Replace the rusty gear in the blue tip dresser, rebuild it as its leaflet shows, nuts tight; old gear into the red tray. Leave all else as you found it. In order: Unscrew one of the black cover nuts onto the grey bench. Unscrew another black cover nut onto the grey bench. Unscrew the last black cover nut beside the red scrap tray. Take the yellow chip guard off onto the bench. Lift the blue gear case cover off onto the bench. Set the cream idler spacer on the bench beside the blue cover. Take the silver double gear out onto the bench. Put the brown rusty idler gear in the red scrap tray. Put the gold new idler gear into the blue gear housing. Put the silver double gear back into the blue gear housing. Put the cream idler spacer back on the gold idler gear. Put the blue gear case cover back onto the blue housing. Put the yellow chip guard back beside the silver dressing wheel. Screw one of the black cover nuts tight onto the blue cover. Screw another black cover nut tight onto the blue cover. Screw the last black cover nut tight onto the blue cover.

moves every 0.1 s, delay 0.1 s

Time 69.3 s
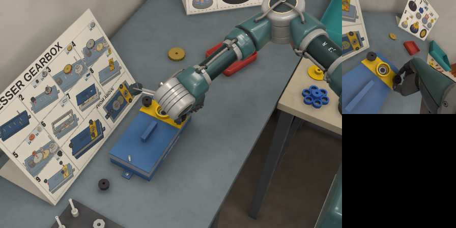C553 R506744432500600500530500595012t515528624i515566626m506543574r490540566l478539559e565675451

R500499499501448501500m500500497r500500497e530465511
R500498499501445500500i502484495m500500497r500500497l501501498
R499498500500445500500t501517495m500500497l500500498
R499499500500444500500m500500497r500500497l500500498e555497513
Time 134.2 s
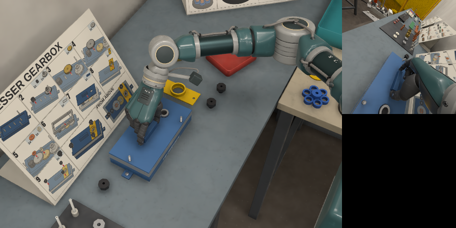C553 R484747422500600500450500413043t515507624i515586626m506543574r490540566l479539559e574695452

Ri500496500
Rt500503500i501497500
Rt500514500i501489500m500500498r500500498l500501499
Rt501523498i502481498m500500497r500500497l501500497
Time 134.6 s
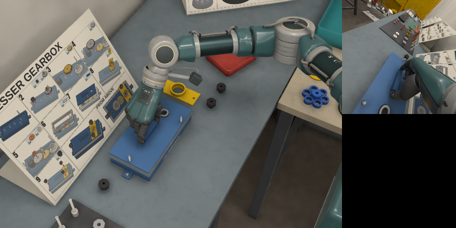C553 R484747421500600500450500413042t515506624i515584626m506543574r490540566l479539559e574695452

Rt501525497i502478497m500500497
Ri502476496m500500497r500500497l501500497
Rt501524497m500500497r500500497
Rm500500497l500500498
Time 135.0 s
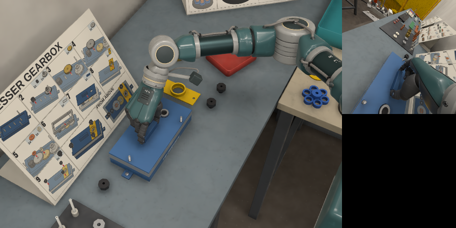C553 R484747422500600500450500413039t515509624i515583626m506543570r490540562l479539556e574695452

Rm500500497r500500497l500500498
R500495498
R500488498t502525497m500500497r500501497l500501498
R500481498
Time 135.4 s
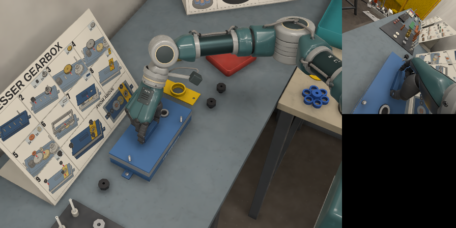C553 R484747421500600500450500413039t515509625i515583625m506543567r490540559l479539553e574695452

R501477499m500500497r500501498l500501498e498489502
R507476497e504489504
R518479493e514490507
R531485489m500501499r500501499l500501499e526492510
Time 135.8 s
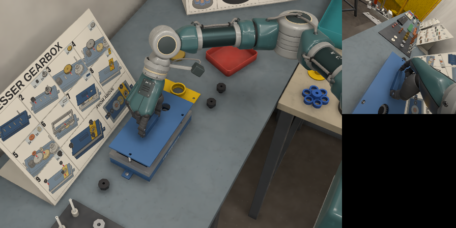C553 R486738421500600500450500413039t515509625i515583625m506544564r490541557l478541551e575691453

R540492486
R545497484
R549499482r499502499
R547504483
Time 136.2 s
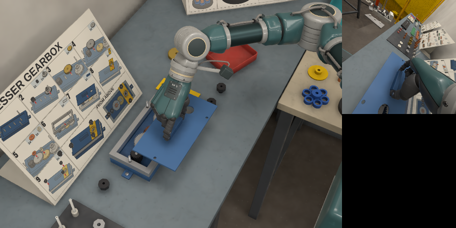C553 R503735415499600500450500413040t515509625i515582625m506544563r490542556l478541551e589689457

R541512485
R529525489
R514538494500500499500e510509498
R504541497e502510498
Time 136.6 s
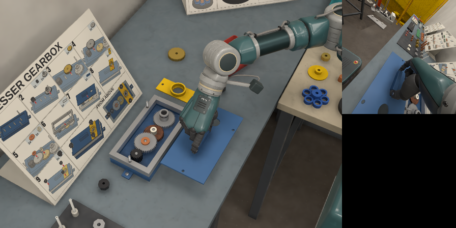C553 R519743410499600500450499413040t516508625i515582625m506544563r490543556l478542551e604690458

R500535498
R501524499
R501514499
R501506499
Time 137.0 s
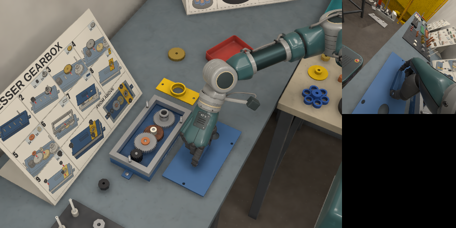C553 R519757410500600499450500413040t516509625i515582625m506544563r490543556l478542551e604694458

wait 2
Rt501513499i501488499
R500500498t499500500i500500501
Rt500499500i500501500
R500498499t500499500i500501500
R501491499t500499500i500502499
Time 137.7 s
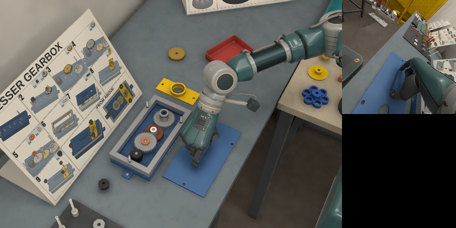C553 R519758410500600500450500413043t515506624i515584626m506544563r490543556l478542551e604695457

R501484499t500498500i500503500
R501481498t500494500i500507500m500499504r500498504l500499503
R500483498t500496500m500500506
R500490499m500500506r500498507l501498506
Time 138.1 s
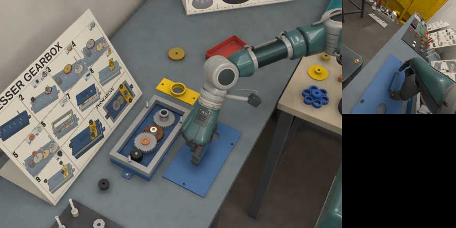C553 R519752410500600500450500413047t516504625i515588626m506544564r490543556l478541551e605693458

Ri500501500m500500506l501499503
Rt499500500m500499505r500500504
Rr500500502l500500502
R501499498t500502500i500498500m500500502r500500503l500500504
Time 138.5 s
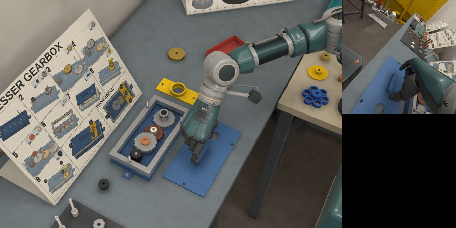C553 R519750410500600500450500413051t515502625i515592625m506543572r490541563l478539556e605692458

R501495498t500508500i500492500
R499488499500501500500t500511500i500489500
R495476502500507500500t500511500i500489500
R489469505500516500500t500510500i500489500
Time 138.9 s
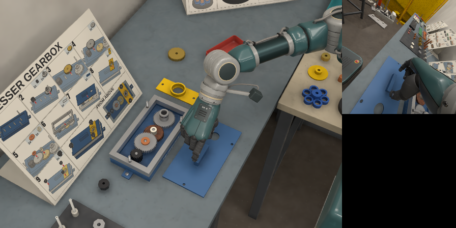C553 R519748410500600500450500414041t515508625i515585626m506543574r490541566l478539560e605692458

R479476510501531500500t500510500i500488500
R470488514501543500500t500509500i500495500e495491501
R466496515500548500500t500508500i500494500e490500500
R466498515500547501500t500503499i500493499l501500499e485517497
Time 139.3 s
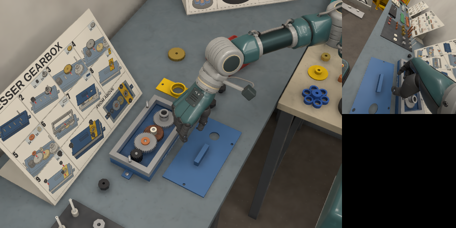C553 R511738414501600500419501441022t515520625i515572626m506543574r490541566l478539560e605688459

R466500516500548501500t500500499i500498500l501500500e477533492
R465500517501550501500t500502499i500497499e467531490
R467503516501548501500t501510498i501491498m500500498r500500498l500500498
R471509513501541501500t500501501i500501500m500500501r500499500l500499500
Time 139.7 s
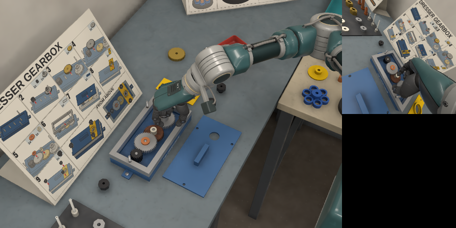C553 R496738422501600499400501508017t515524624i515568625m506543574r490541566l479539560e594697456

R480516508501529500500t500504500i500495499m500500499r500500499l500500499
R491522503501515500500t499496501i499505501m500500501r500500501l500500501
R499520500
R501511499m500500501
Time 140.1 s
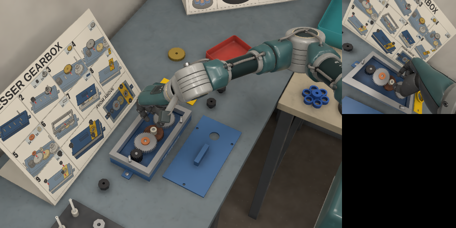C553 R487744426500600500413500549010t515528624i515564624m506543573r490540565l479539559e583704452

hold
Ri500501500
hold
hold
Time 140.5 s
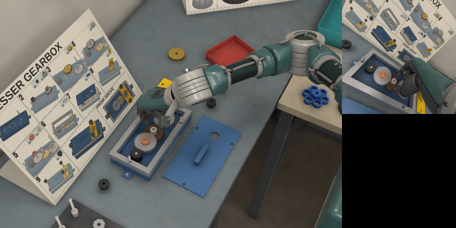C553 R487747426500600500413500550015t515525624i515568625m506543574r490540566l478539559e583705452

hold
R500505498
R500511497
R500513497
R500511498
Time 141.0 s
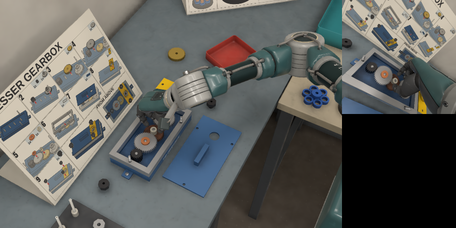C553 R487749426500600500413500550015t515525624i515568625m506543574r490540566l478539559e583706451

hold
R501502499
hold
hold
hold
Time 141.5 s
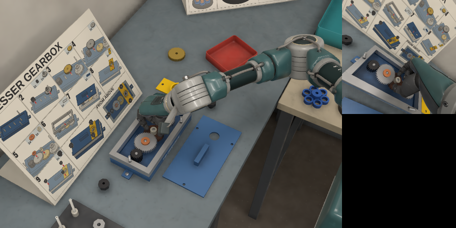C553 R487753426500600500413500550015t515525624i515568625m506543574r490540566l478539560e583708451

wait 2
R500499500t500504500i500496500
hold
Rt500504500i500496500
Rt500504500i500496500
Ri500496500
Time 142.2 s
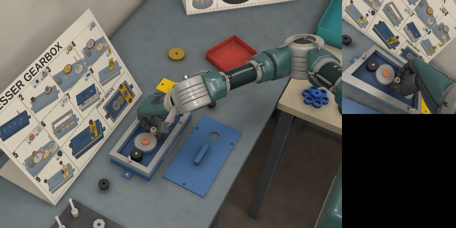C553 R487752426500600500413500550009t515529624i515564625m506543574r490540566l478539560e583708451

Rt500503500i500496500
Rt500498500i500495500
Rt500502499i500497499
Rt501508498i501493498m500500498r500500498l501500499
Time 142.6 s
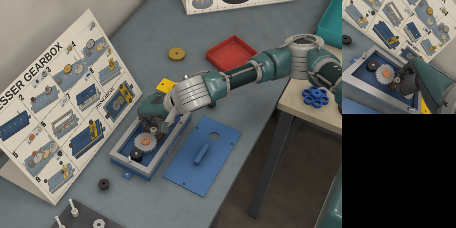C553 R487752426500600500413500550007t515530624i515560626m506543574r490540566l478539560e583708451

Rt502514496i502490496m500500497r500500497l501500497
Ri502490496m500500497
Rt501513496i502489496m500500497r500500497l501500497
Rt500510497i501491497m500500497r500500497
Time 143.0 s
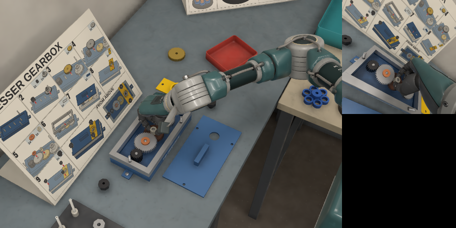C553 R487752426500600500413500550004t515532624i516560625m506544571r490540563l479539557e583708451

Rt500506499i500494499m500500497l500500498
Rt500505499i500496499m500500497r500500497l500500498
R500498499m500500497r500501498l500501498
R500489499
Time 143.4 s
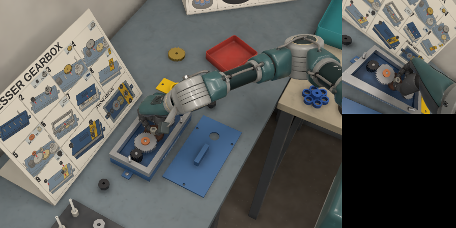C553 R487752426500600500413500550005t515532624i516560625m507544568r490540560l479539554e583708451

R500479499l500501499
R501473499
R501473497e496486504
R503477487
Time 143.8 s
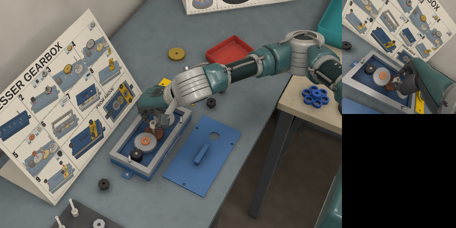C553 R487744426499600500413499550005t515532624i515561625m507544566r490541559l479541553e583705451

R506482475
R508490463
R510496457
R511500452
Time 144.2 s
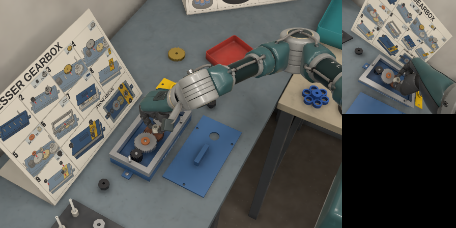C553 R489738415499600500413499550005t515532624i515561625m507544566r490541559l479541553e579703451

R512500448i501494499r500501500
R512500446i501495499
R512501448e471509481
R511508454500500499500t500507499i501493498r500501499e475510481
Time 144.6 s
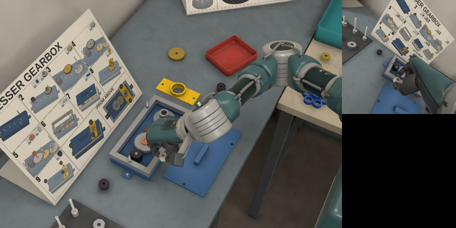C553 R494738393499600500413499550005t515532624i516561626m507544566r490542559l479541553e569708445

R509517462t500508498i501492497m500501499
R505531475t501506499i501493498m500501498r500501498l500501499
R502540489t501505498i501495498m500501499r500500499
R501538497
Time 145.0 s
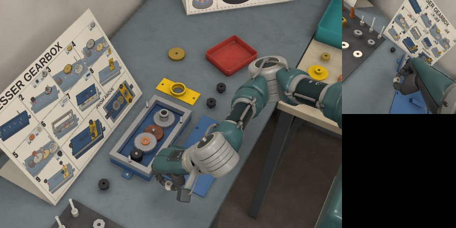C553 R497747380500600500413500550005t515532624i516560625m507545565r490543558l478541552e561714437

R501529499t500506498m500500501r500500501l500499501e509509500
R500519499t500505499i500495499
R500511499
hold
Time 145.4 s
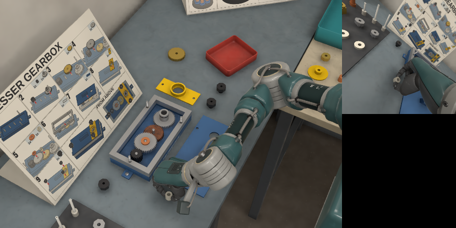C553 R497759380500600500413500550006t515532624i516561625m507545565r490542558l478541553e565719436

Rl501500500
Rt500506499i501493498
Rt500508498i501492497m500500499r499500499
Rt500506498i501493498r500500499l500501499
Rt500502500i500498500l500500499
Rt500499500i500501500m500500501r500500501l500500501
Rt500498500i500502500m500500501r500500501l500499501
R500499499t500498500i500502500
R500495499t500497500i499503500
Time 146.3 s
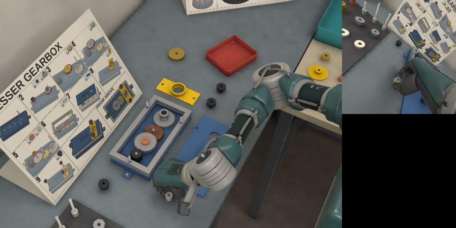C553 R497759380500600500413500550008t515530624i516562625m507545565r490542559l478540553e565719436

R500489498t500495500i499507500m500500501r500500501l500500501
R501476498t500489500i499511500m500500502r500498503l501499503
R500463499t500485500i500515500m500497505r500498504l501499504
R498458504500502500500t500482500i500517500m500498505r500498504l501499504e488481504
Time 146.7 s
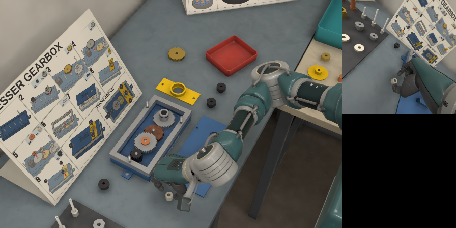C553 R497752380500600500413500550020t515522624i515571626m507545567r490541561l479539555e564718437

R496462510500505500500t500486500i500514500m499500506r500499503l500500503e490481505
R492475520500510500500l500500502
R488488529500514500500r500500502
R485496534500517500500m500500501
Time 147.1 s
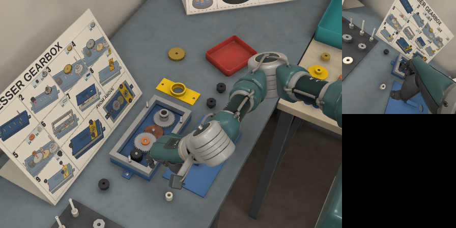C553 R495739386500600499419500558044t515506624i515587626m506544573r490540564l479539559e560711438

R485499536501518500500
R484499537501518500500
R485499536500518500500e500494503
R486500534500517500500
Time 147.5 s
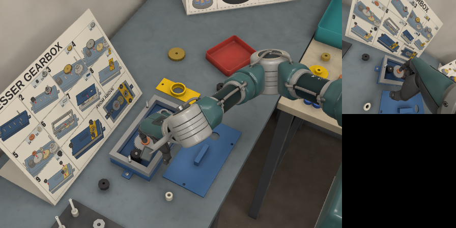C553 R488738402500600500437500578045t515506624i515587626m506544574r490540566l479539559e561710440

R487501530501515500500
R489506525501512500500
R492512518501509500500
R496517509500506501500
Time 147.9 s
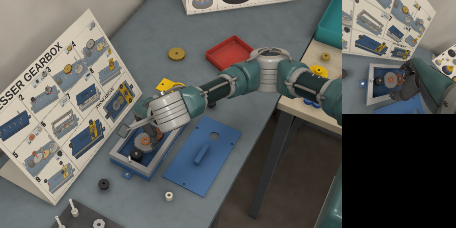C553 R482740415501600500454501589045t515506624i515587626m506544574r490540566l479539559e560708440

R499519502500502501500
R500520499
R500519499
R500518499
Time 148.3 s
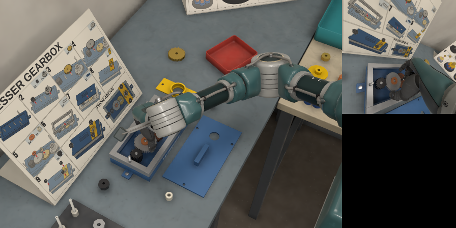C553 R482748417500600500457500590045t515506624i515587626m506544574r490540566l479539559e562712439

R501517498e502504499
R501510498
hold
hold
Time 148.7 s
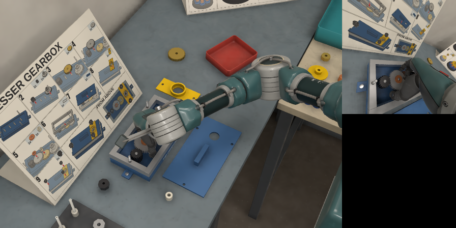C553 R482754417500600500457500590045t515506624i515587626m506544574r490540566l479539559e563714439

hold
hold
R500500499
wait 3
Rt500505500i500496500
hold
Ri500496500
Rt500504500i500496500
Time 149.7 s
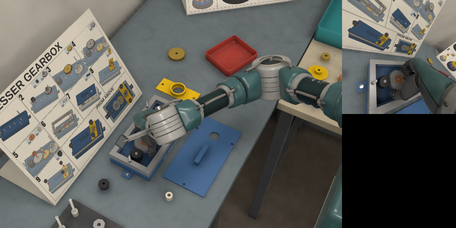C553 R482754417500600500457500590040t515509624i515585626m506544574r490540566l479539559e563714439

Rt500504500i500496500
Ri500495500
Ri501496500
Rt501510499i502490499m500500498r500501498l500500498
Rt501517498i502483498m500500497r500500497l501500497
Rt501518498i501482498m500500497
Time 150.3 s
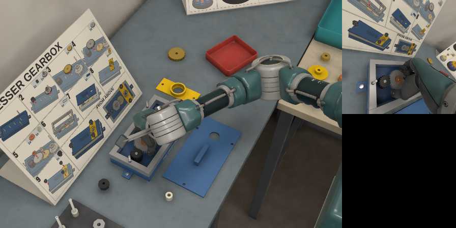C553 R482754417500600500457500590035t515512624i515581626m506544573r490540564l479539558e563714439

Rt501520497i501480497m500500497r500500497l501501497
Rm500500497r500500497
Rm500500497l500500498
Rm500500497r500500497l500500498
hold
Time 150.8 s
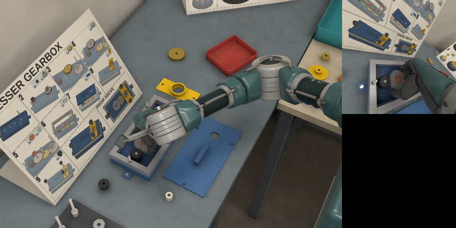C553 R482754417500600500457500590034t515513624i515580625m506544569r491540560l479540554e563714439

R501494499m500500497r500501497l500501498
R501486499
R500478499m500500497
R500475499m500501498r499501499l500501499
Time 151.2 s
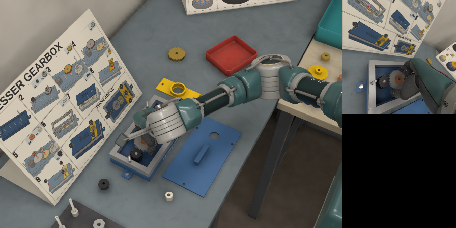C553 R482752417500600500457500590034t515513624i515580625m506544565r491541557l479540552e563713439

R501476498
R500477498
R499478494r500502499
R498481485
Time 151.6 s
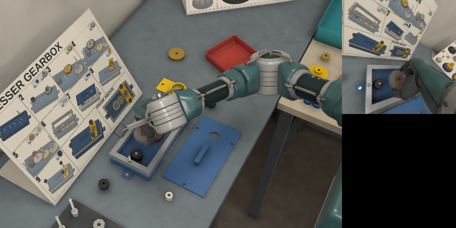C553 R482742417500600500457500590034t515513624i514580625m506545563r490542557l478541551e561710440

R495487474e482494490
R493493466e477490487
R492497460e473483486
R490498454e469476484
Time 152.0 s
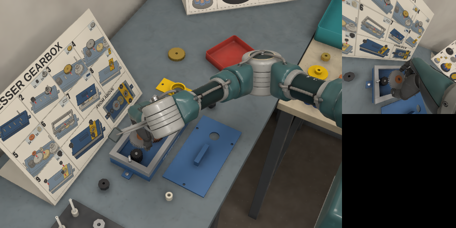C553 R480737408500600500457500590034t515513624i514580625m506545563r490543556l478541551e554707436

R490498451e467473480
R490499452e468471477
R492505457e473475477
R493515464e478481478
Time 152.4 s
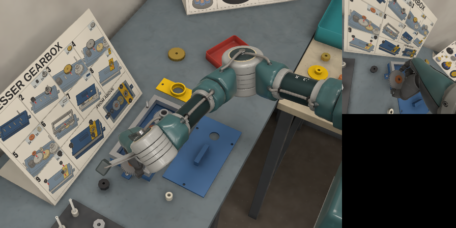C553 R475737388500600500457500590034t515513624i514580625m506545563r490543556l478541551e540696428

R496526475e486490484
R498535488e494503490
R500536496500500500500e499512494
R501530499
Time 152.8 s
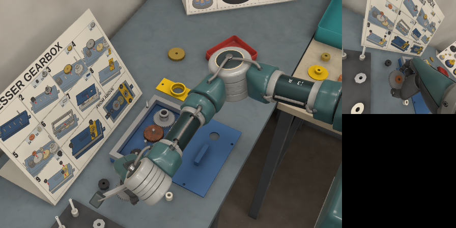C553 R473748377500600500457500590034t515513624i514580625m506545563r490543556l478541551e534692420

R501520499
R501512499
R500506499
hold
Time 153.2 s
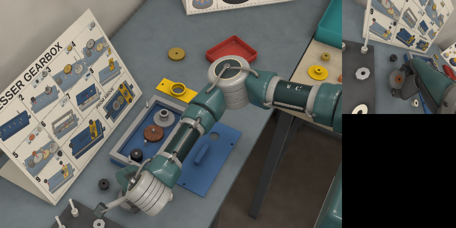C553 R473758377500600500457500590034t515513624i514580625m506545563r490543556l478541551e534697419

hold
R501500499t502515498i502485498
Rt501505500i501495500
Rt500499500i500501500
Rt500499500
R500496499t500498500i500501500
R500489499t500498500i500502500
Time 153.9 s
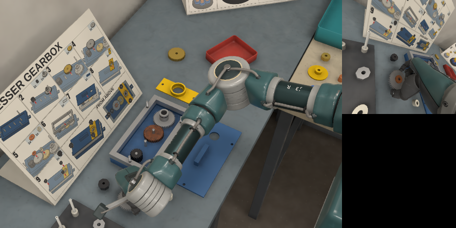C553 R473758377500600500457500590037t515511624i515582626m506545563r490543556l478541551e534697419

R501475499t500495500i500505500m500500502r500499501l500499501
R502464500t500495500i500505500m500499505r500500503l501498503e498480505
R503460506m500500506r500499504l500498505e499466510
R505463515m500500506r500497505l500499503e502457514
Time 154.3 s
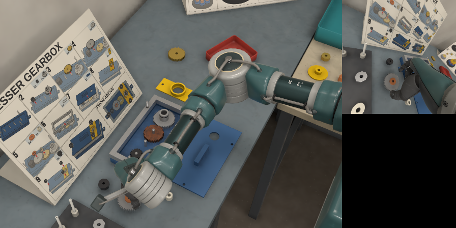C553 R473747378500600500457500590044t515506624i515587626m506544567r490543558l479540553e534692420

R508476527m500500506r500498506l500500502e511464522
R511488538l501500502e521481529
R514496546r500501503e528492533
R514499549t500501500m500500501r500500502l500500502e532493534
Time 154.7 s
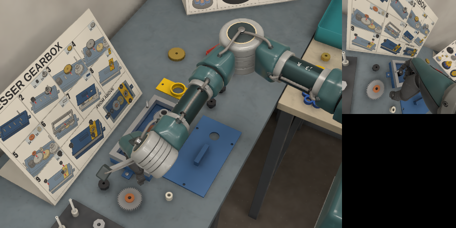C553 R477738391500600500457500590045t515505624i515588626m506544573r490540564l479539557e538678430

R515500550501500500500l500500502
R514499548
R513499544l500500502
R512502539e529498519
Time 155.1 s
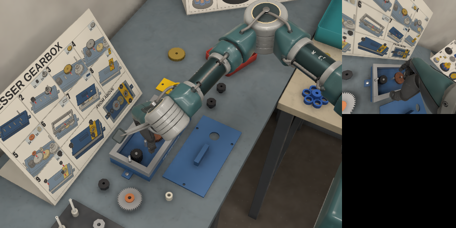C553 R483738413500600500457500591045t515506624i515588626m506544574r490540566l479539559e553676443

R510507532
R507512524
R504516513e512514506
R501516504e505514502
